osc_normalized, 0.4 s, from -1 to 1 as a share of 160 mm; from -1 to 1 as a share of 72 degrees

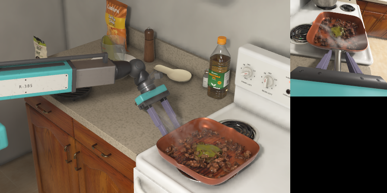R 675 -381 47, 1 -72 -69, -100 -1 0, 58. Camera -394 -1410 1060, 58 64 -51, 74 -67 0

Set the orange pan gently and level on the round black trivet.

[-0.006, -0.001, -0.063, 0.000, 0.000, 0.000, 0.10]
